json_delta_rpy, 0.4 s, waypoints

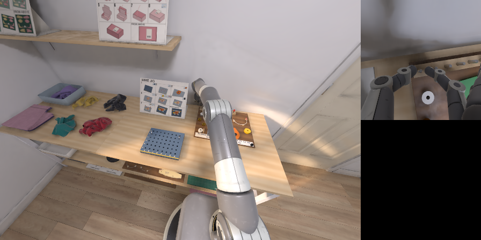R 895 161 76, 45 -17 -88, -22 -97 8, 17, tips 0 -21 176, 30 125 157, 0 19 178, -30 125 157. Base. Camera 18 174 758, 67 15 -72, 21 -98 0

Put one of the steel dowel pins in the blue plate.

{"arm": {"position": {"x": -2.2, "y": -2.2, "z": -18.9}, "rotation": {"roll": -0.2, "pitch": 0.5, "yaw": -0.5}, "thumb": {"thumb_x": 0.0, "thumb_y": -0.2, "thumb_z": -0.1}, "index": {"index_x": 0.0, "index_y": 0.7, "index_z": -0.2}, "middle": {"middle_x": 0.0, "middle_y": 0.0, "middle_z": 0.2}, "ring": {"ring_x": 0.0, "ring_y": 0.7, "ring_z": -0.2}}}
